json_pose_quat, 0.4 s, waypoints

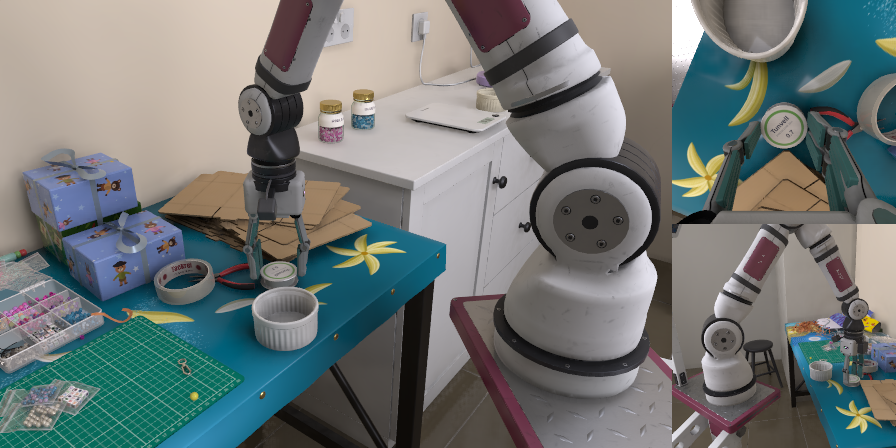R 659 -271 38, 0 0 -100, 98 -18 0, 58. Camera 665 508 491, -11 -89 -44, -99 12 0
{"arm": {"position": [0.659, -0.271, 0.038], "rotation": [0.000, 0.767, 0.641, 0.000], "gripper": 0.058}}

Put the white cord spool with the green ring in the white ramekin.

{"arm": {"position": [0.656, -0.242, 0.088], "rotation": [-0.002, 0.740, 0.673, -0.002], "gripper": 0.055}}
